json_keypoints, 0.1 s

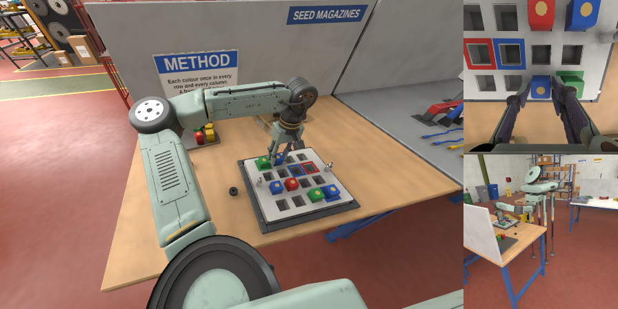R 578 -271 61, 0 0 -100, -3 100 0, 41. Base. Camera 234 -17 498, 66 -14 -74, -21 -98 0
{"arm": {"points": [578.3, -270.8, 181.2, 579.2, -301.2, 61.2, 577.4, -240.0, 61.3]}, "base": [0.0, 0.0, 0.000]}

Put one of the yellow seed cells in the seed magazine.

{"arm": {"points": [581.9, -268.4, 211.2, 582.8, -298.9, 91.2, 581.0, -237.7, 91.3]}, "base": [0.0, 0.1, 0.000]}
